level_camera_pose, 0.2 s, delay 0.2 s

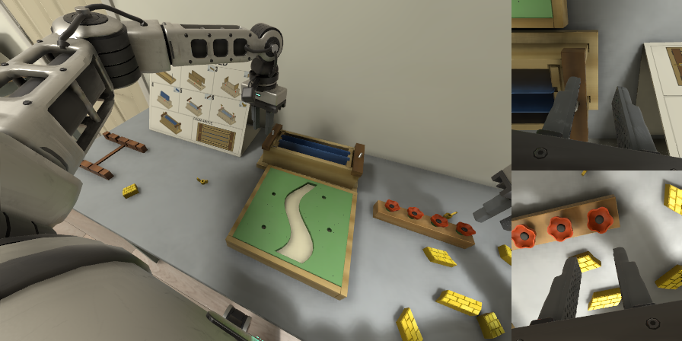R 465 326 175, 0 100 0, 91 0 -41, 33. L 19 312 464, 0 100 0, -79 0 61, 33. Base. Head 26 47. Camera 1298, 0 73 68, 100 0 0
R616582294500600500591500459033 L505578366500600500421500561033 B500500500 E500500

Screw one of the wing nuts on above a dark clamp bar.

L494581360500600500442500581033
